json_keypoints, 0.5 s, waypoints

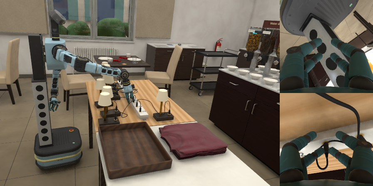R 550 -552 852, 29 -2 -96, 31 95 7, 38, tips 18 -27 131, 19 27 131, -19 12 125, -19 -12 125. L -26 223 473, -10 -77 -63, 66 -53 53, 17, tips 19 17 131, 19 -17 131, -19 -16 131, -19 17 131. Base. Camera 17 -1896 1465, 38 85 -36, 92 -39 7
{"right": {"points": [515.7, -549.3, 966.8, 541.6, -579.3, 849.9, 559.4, -524.3, 854.1], "thumb": [18.5, -27.4, 131.4], "index": [18.6, 26.7, 130.9], "middle": [-18.6, 12.2, 125.2], "ring": [-18.6, -11.9, 124.7]}, "left": {"points": [-14.4, 315.2, 549.2, -14.0, 213.4, 483.0, -38.7, 233.0, 463.2], "thumb": [18.6, 16.8, 131.2], "index": [18.6, -16.6, 131.1], "middle": [-18.6, -16.4, 131.0], "ring": [-18.6, 16.7, 131.1]}, "base": [0.0, 0.0, 0.000]}

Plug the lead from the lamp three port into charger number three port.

{"right": {"points": [507.7, -548.7, 999.8, 533.8, -578.6, 883.0, 551.5, -523.9, 887.1], "thumb": [18.5, -27.5, 131.4], "index": [18.6, 26.9, 130.8], "middle": [-18.6, 26.4, 131.0], "ring": [-18.6, -26.0, 130.5]}, "left": {"points": [-13.9, 314.9, 549.2, -13.5, 213.0, 483.1, -38.4, 232.8, 463.1], "thumb": [18.6, 16.4, 130.7], "index": [18.6, -17.2, 130.6], "middle": [-18.6, -16.8, 131.1], "ring": [-18.6, 16.5, 131.1]}, "base": [0.0, 0.1, 0.000]}
